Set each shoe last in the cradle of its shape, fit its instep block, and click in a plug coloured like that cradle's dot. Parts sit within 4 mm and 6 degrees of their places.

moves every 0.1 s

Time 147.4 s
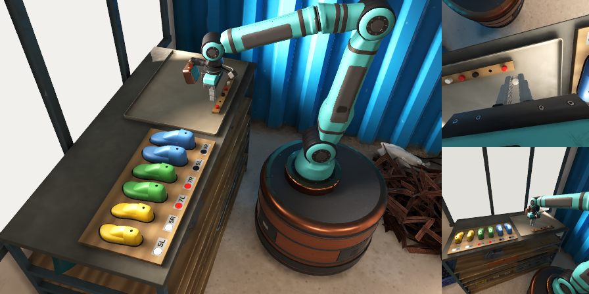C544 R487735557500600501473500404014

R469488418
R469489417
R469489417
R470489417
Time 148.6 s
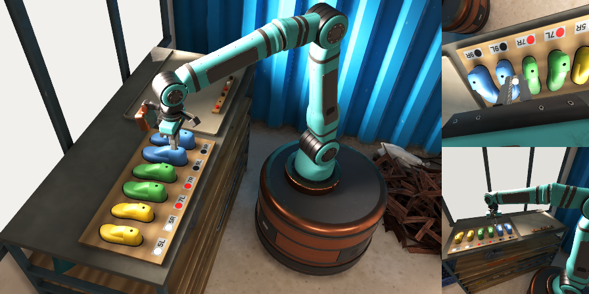C544 R458725479500600500473500404014

R470489418
R470489418
R470489418
R469489418
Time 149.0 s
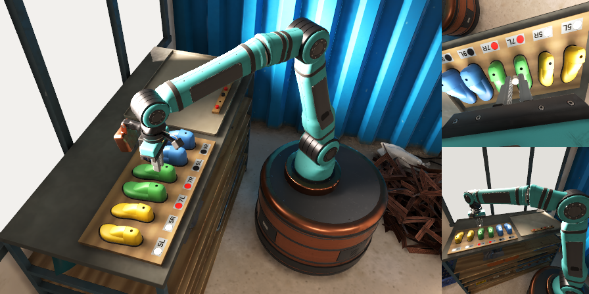C544 R447721448500600500473500404014

R469490419
R470493420
R472501424
R474511431
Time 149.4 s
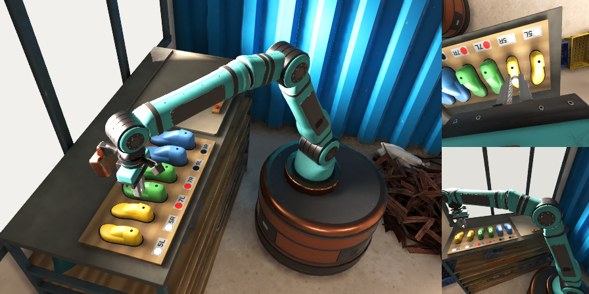C544 R438719421500600500473500404014

R481526449
R488538468
R495541485
R499536495
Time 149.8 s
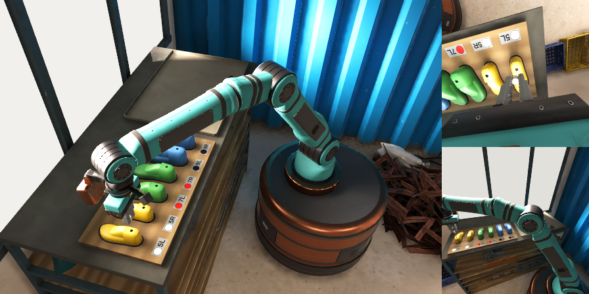C544 R432730406500600500473500404014

R500524499
R501512501
hold
R501499501
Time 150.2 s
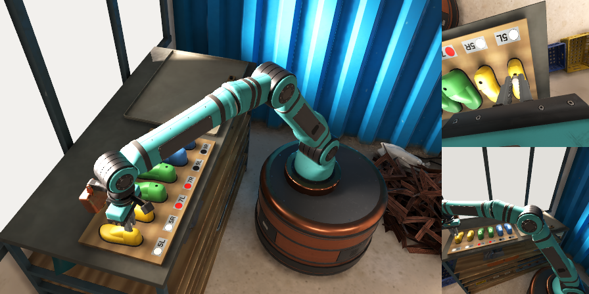C544 R432736406500600500473500404014

hold
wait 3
R502497501
hold
hold
